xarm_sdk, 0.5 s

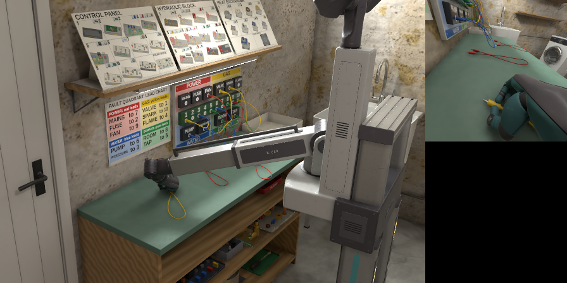R 749 77 1, 41 -26 -87, -55 -84 -1, 0, tips 18 36 106, 19 56 103, 6 35 82, -9 30 74, -17 31 65. Base. Camera -442 1657 1027, 48 -80 -37, -85 -52 2
arm.set_servo_cartesian([749.4, 77.4, 0.9, -179.1, -29.2, -33.8])
arm.set_gripper_position(0)
arm.move_thumb(18.3, 35.5, 105.6)
arm.move_index(19.3, 55.8, 103.1)
arm.move_middle(5.9, 35.4, 81.6)
arm.move_ring(-8.5, 30.4, 74.3)
arm.move_little(-16.8, 30.8, 65.2)
base.move(0.0, 0.0, 0.0)

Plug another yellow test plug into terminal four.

arm.set_servo_cartesian([756.8, 86.9, 22.4, -177.9, -30.1, -34.7])
arm.move_thumb(18.5, 41.2, 101.0)
arm.move_index(20.4, 50.4, 100.3)
arm.move_middle(6.8, 33.4, 74.0)
arm.move_ring(-8.3, 28.5, 66.9)
arm.move_little(-15.8, 30.1, 59.9)
